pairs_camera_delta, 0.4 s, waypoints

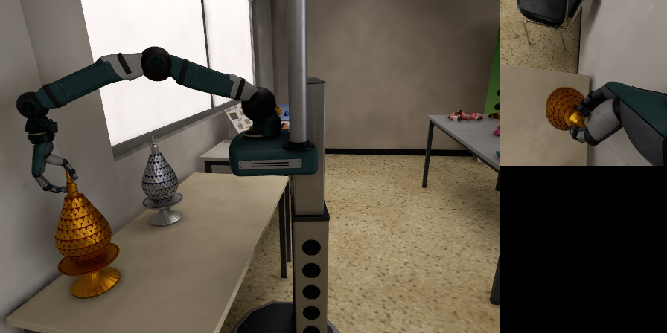R -553 48 948, 53 62 57, -61 75 -24, 30, tips 15 24 123, 24 68 125, 6 70 125. Base. Camera 677, -6 -95 -31

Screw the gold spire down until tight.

position x=-1 y=+0 z=+5 rotation rx=+3.0 ry=+50.6 rz=+16.4 grip=-15 thumb thumb_x=+1 thumb_y=+12 thumb_z=-2 index index_x=-1 index_y=-6 index_z=-1 middle middle_x=+0 middle_y=-7 middle_z=-2 | base forward=+0 left=+0 turn_left=+0.0
